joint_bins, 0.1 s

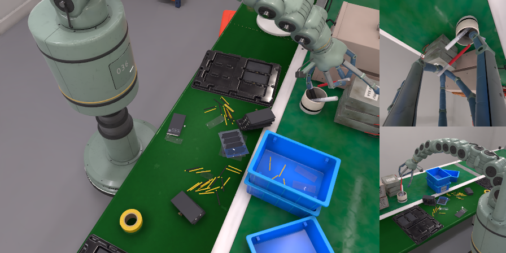R joints -11 26 2 7 28 13 -95, 817 214 955, 54 37 -76, -2 91 42, 7, tips 0 -10 191, 103 -33 189, 6 8 191, -6 8 191, -103 -33 189. Torso joints 196. Camera 681 -594 1647, -26 52 -82, 90 44 -1

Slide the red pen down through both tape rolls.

125 124 128 131 99 127 156 0 128 128 128 128 128 128 128 128 128 128 128 128 128 128 128 128
